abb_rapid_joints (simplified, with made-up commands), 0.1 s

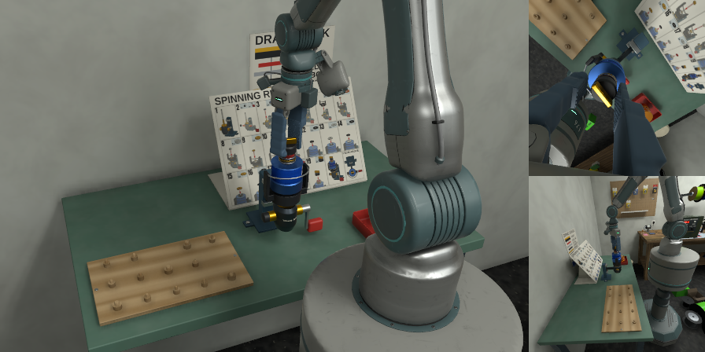R joints -21 15 121 0 43 150, 435 156 269, 1 0 -100, 78 -63 1, 46. Torso joints 253. Base. Camera -631 266 836, 85 -4 -52, -3 -100 2
MoveAbsJ [-21.1,14.8,121.3,-0.2,43.4,150.0], v10, fine, tool0;
g_MoveTo 45.6;
Set_torso [253.3];
Set_base [0.0,0.0,0.0];

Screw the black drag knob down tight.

MoveAbsJ [-21.9,15.8,120.0,0.0,43.8,120.6], v60, fine, tool0;
Set_base [-0.1,-0.1,0.0];
